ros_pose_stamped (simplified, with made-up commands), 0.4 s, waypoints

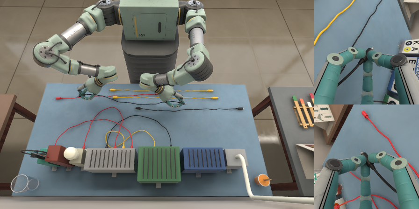R 359 -389 95, 17 -76 -62, -13 61 -78, 7, tips 0 -10 145, 13 4 146, -11 4 146. L 403 170 94, 16 76 -63, 13 62 78, 7, tips 0 10 145, 12 -4 146, -12 -4 146. Base. Camera 861 31 1007, -44 1 -90, 0 100 1
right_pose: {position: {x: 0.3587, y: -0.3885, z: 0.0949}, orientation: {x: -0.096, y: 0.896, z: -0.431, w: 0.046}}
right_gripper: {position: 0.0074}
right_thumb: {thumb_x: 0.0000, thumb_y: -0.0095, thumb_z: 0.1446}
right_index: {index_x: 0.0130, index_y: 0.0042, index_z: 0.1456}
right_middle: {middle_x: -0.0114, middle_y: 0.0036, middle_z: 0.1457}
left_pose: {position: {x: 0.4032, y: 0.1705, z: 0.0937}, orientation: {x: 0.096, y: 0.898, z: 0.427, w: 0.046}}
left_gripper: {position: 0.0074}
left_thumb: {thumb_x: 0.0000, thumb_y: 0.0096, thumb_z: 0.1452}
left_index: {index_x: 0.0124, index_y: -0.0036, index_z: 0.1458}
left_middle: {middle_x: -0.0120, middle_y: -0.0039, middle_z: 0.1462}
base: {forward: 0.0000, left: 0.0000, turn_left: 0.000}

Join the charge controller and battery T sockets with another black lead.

right_pose: {position: {x: 0.4186, y: -0.2685, z: 0.0949}, orientation: {x: -0.274, y: 0.859, z: -0.412, w: 0.130}}
right_gripper: {position: 0.0000}
right_thumb: {thumb_x: 0.0000, thumb_y: -0.0065, thumb_z: 0.1428}
right_index: {index_x: 0.0025, index_y: 0.0014, index_z: 0.1413}
right_middle: {middle_x: 0.0015, middle_y: 0.0014, middle_z: 0.1397}
left_pose: {position: {x: 0.4531, y: 0.2106, z: 0.0937}, orientation: {x: 0.266, y: 0.864, z: 0.410, w: 0.125}}
left_gripper: {position: 0.0000}
left_thumb: {thumb_x: 0.0000, thumb_y: 0.0041, thumb_z: 0.1424}
left_index: {index_x: 0.0008, index_y: -0.0003, index_z: 0.1405}
left_middle: {middle_x: 0.0000, middle_y: -0.0001, middle_z: 0.1407}
base: {forward: 0.0001, left: 0.0001, turn_left: 0.000}
